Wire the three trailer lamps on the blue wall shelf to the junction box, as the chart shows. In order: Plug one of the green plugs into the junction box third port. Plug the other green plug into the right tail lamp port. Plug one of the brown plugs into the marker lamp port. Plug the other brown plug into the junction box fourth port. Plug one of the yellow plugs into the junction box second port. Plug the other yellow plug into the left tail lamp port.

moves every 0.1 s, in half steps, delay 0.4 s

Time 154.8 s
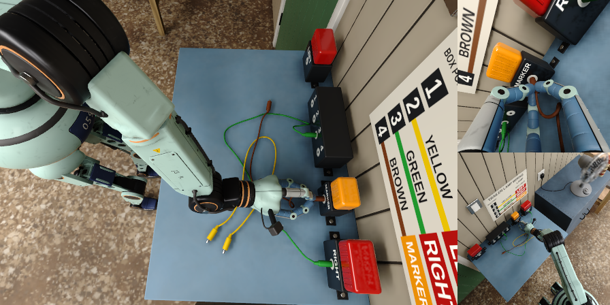C567 R549645284597526501474597503001t500494643i510505645m491504644e455551304

hold
hold
R517500502
hold
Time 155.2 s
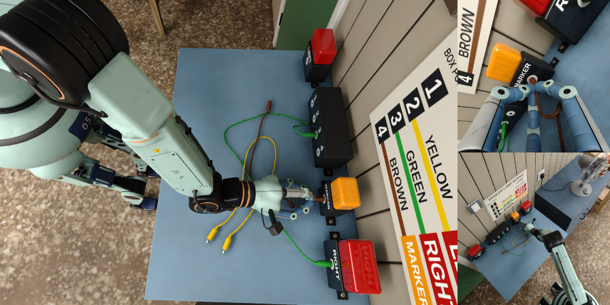C567 R549645284597526501474597503002t500494643i510505645m491504644e455551304

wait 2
R514500502
R509500502
R504500501
R499500501
R499500501t500501501i493497498m506498498
Rt500502500i492496496m507497497
Rt500503499i491496495m508497496
Ri490496495m509496496
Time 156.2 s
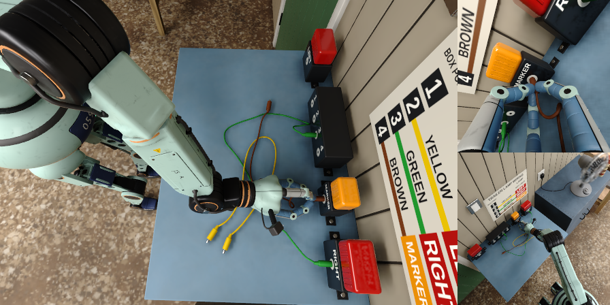C567 R549645284597526501474597503002t500493643i510505645m491504644e455551304

Rm508497496
R497500500m509497495
hold
Rt500498500i495499497m504499498
Rt500489502i504504500m495505501
Rt500484503i510507501m489508502
R497496500t500486502i510508501m488509501
R486482501i507505501m492505501
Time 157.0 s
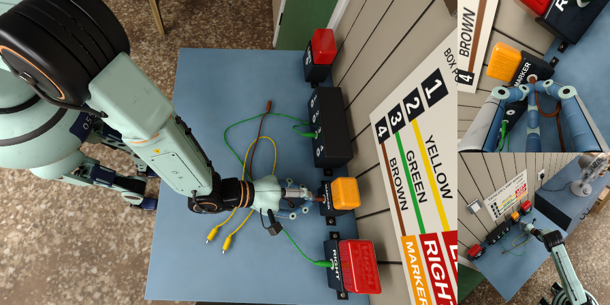C567 R549645284597526502474597503002t500494644i510504645m491503645e455551304

R473470503500498500500t500501500i501501500m499501500
R465462512500494503500t500502500i498499500
R462460525502486507500m502499500
R460464545502472510500
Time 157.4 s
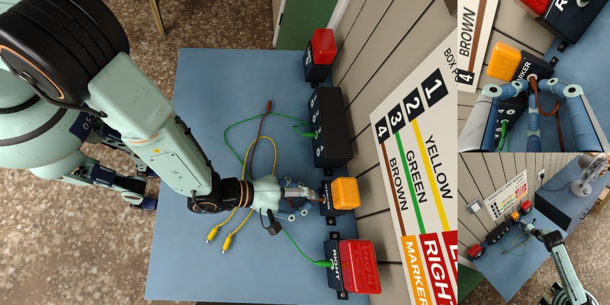C567 R548645284597526502474597503025t500479647i518510646m483510646e455551304

R463474560501460511500
R466482569499452513500
R470490573497448513500
R475494574494448513500
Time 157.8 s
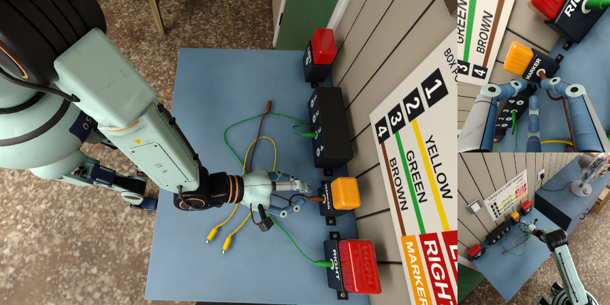C567 R541637287596528506472596502027t500479646i518511646m481511646e451541304

R479500572491448513500
R483502568488448513500
R484504566485448514500
R488508564482450511500
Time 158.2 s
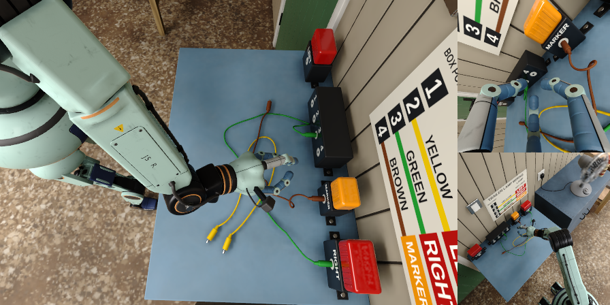C567 R534633302586536536465593491026t500479647i518511646m482511646e446533304

R490510566479450511500
R490512566479450511500
R493514563479454511500
R494520558478458510500
